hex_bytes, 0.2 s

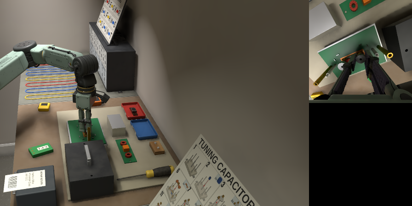R -211 658 1072, 0 100 0, -12 0 -99, 23. Base. Camera 750, 3 45 89, 100 -7 0

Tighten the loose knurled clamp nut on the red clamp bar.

8048038008068107FCE67800800800
